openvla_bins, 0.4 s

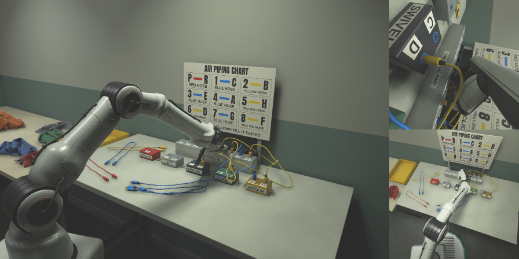R 141 86 1421, 74 32 60, -52 -28 80, 8, tips 24 46 154, 25 86 156, 9 63 93, -14 60 82, -31 58 74. Base. Camera 596, 1 -95 -30

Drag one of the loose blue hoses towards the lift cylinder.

112 107 111 128 128 128 17 128 128 128 128 128 128 128 128 134 128 127 133 129 127 131 128 128 128
